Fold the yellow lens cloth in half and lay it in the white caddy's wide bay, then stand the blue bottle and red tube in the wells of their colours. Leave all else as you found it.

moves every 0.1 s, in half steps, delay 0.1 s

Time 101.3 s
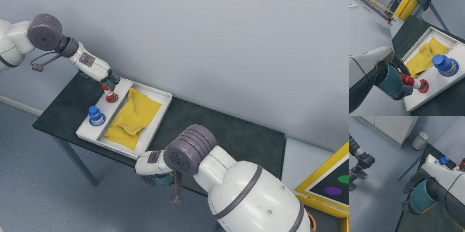C556 R499668304519598492409520536021t521537653i530579655m506579655e592625223 L445660391512595529407500537018t521464653i530420655m506431653e313622351

hold
hold
hold
L504502503496500502500
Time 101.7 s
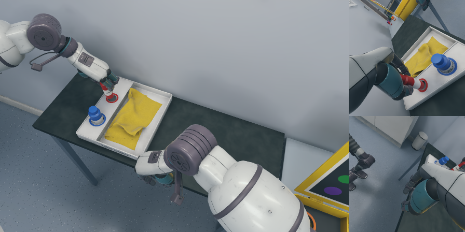C556 R499668304519598492409520536021t521537653i530579655m506579655e592625223 L445660391512595529407500537018t522464653i530420655m506431653e313622351

L507504508494500501500
L509506509492500502500
L507506510492500502500
L506508506
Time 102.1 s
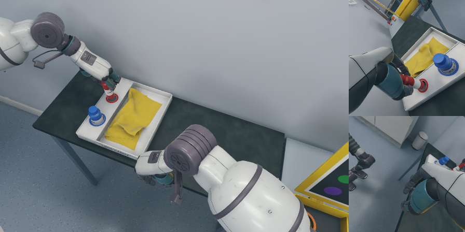C556 R499668304519598492409520536021t521537653i530579655m506579655e592625223 L446661393510597524407501537018t522464653i530420655m506431653e316623353

L504510503
L500512500500500500500
L500512500
L500512500
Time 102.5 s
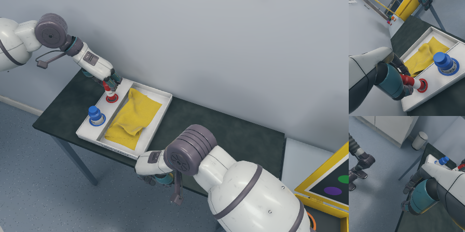C556 R499668304519598492409520536021t521537653i530579655m506579655e592625223 L447663393510597523407501538018t522464653i530420655m506431653e316624353

L500512500
L500512500
L500512500
L500512500
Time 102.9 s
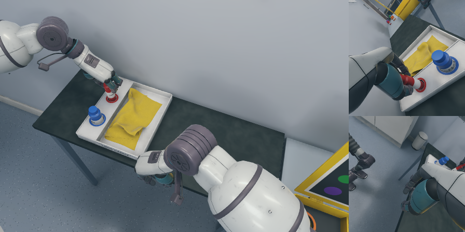C556 R499668304519598492409520536021t521537653i530579655m506579655e592625223 L447666393510597523407501538018t522464653i530420655m506431653e316625353

L500512500
L500512500
L500512500
L500512500t501491498i500508498m500501500
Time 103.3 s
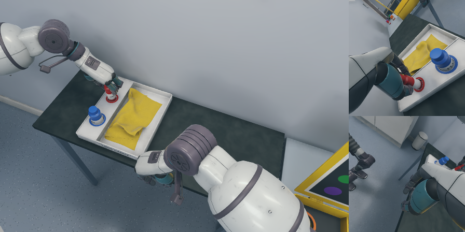C556 R499668304519598492409520536021t521537653i530579655m506579655e592625223 L447668393510597523407501538018t522464653i530420655m506431653e316626353

L500508500t500499500i500501500m500501500
L500504500t500501500i500499500m500499500
L500502500
Lt500501500i500499500m500498500
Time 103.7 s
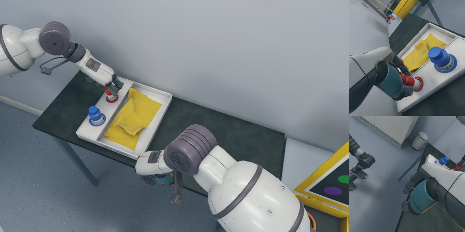C556 R499668304519598492409520536021t521537653i530579655m506579655e592625223 L447669393510597523407501538021t521466653i530418655m506430653e316626353

hold
Lt500504500i500496500m500495500
Lt500507499i500492499m500487500
Lt500510499i500490499m500484500
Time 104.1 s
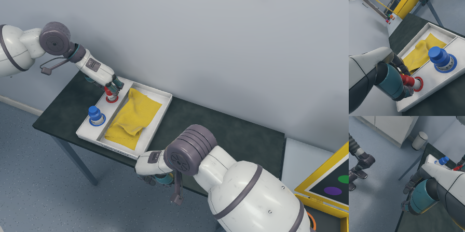C556 R499668304519598492409520536021t521537653i530579655m506579655e592625223 L447670393510597523407501538029t521469653i530415655m506425653e316626353

Lt500508500m500484501
L500498500t500504501i500497500
R500498500 L500492500t500500501
R500492500 L500484500i500501500e497488499
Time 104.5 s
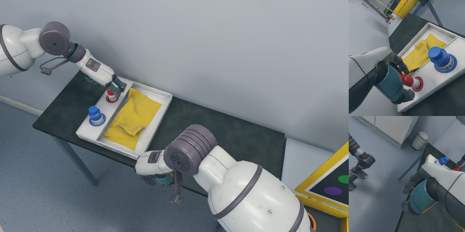C556 R499668304519598492409520536021t521537653i530579655m506579655e592625223 L447669393510597523407501538047t521476653i530408654m505409654e316626353

R500484500 L500474500
R499472498 L500458500
R502462495 L496444497
R505454484 L484432491
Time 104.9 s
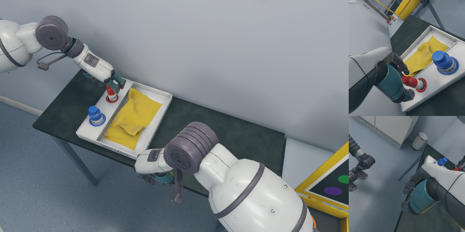C556 R499662303519598492409520536021t521537653i530579655m506579655e592623223 L447661393510597523407501538046t521475654i530408654m505409654e316623353

R508450468 L470430482e476472486
R512450446 L453436471
R513452432 L443444462
R515460426 L438456461
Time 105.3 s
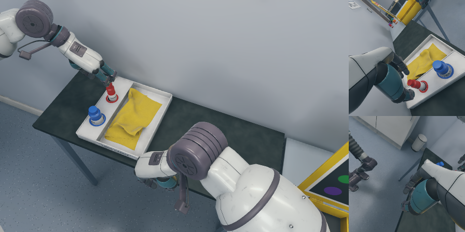C556 R502652294519598493409520536021t521537653i530579655m506579655e593619214 L438648388510597523407501537046t521475654i530408654m505409654e309619349

R515468435 L444466464
R513478452 L456480474
R507488471 L474488485
R505496488 L488494495
